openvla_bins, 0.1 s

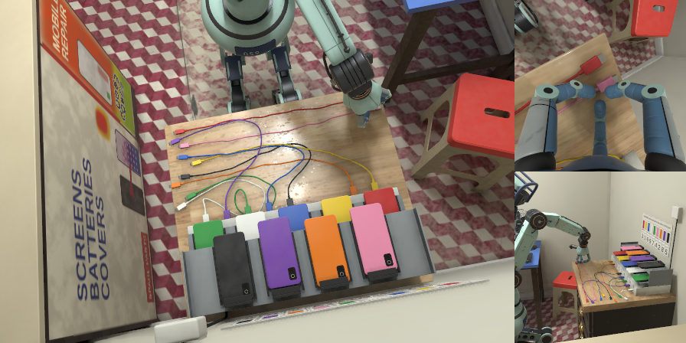R 295 -168 1109, 38 17 91, 68 62 -40, 16, tips 0 -16 133, 14 8 133, -14 8 133. Base. Camera 1054, -7 -28 -96

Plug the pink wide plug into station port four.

128 129 131 128 128 128 29 128 128 128 128 128 128 128 128 128 128 128 128
